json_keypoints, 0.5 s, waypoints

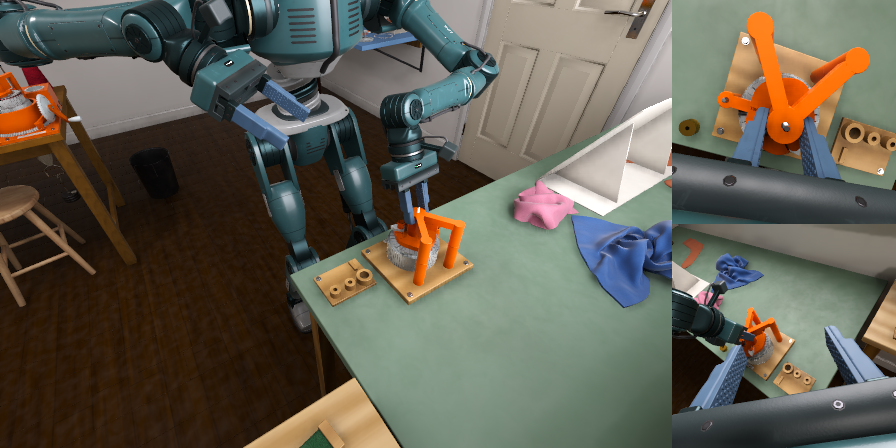R 428 -244 368, 61 57 -55, 68 -73 0, 80. L 474 -9 128, 34 2 -94, 8 -100 0, 32. Base. Camera 852 -420 570, -66 38 -65, 52 85 -3
{"right": {"points": [354.5, -312.7, 433.4, 393.7, -207.7, 367.7, 461.7, -280.5, 367.4]}, "left": {"points": [432.6, -11.6, 240.2, 475.9, -34.6, 127.6, 471.8, 17.1, 127.4]}, "base": [0.0, 0.0, 0.000]}

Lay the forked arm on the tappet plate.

{"right": {"points": [354.7, -312.6, 433.4, 393.8, -207.6, 367.7, 461.8, -280.4, 367.3]}, "left": {"points": [433.3, -10.4, 240.5, 476.5, -43.4, 128.0, 471.2, 26.3, 127.2]}, "base": [0.2, 0.0, 0.000]}
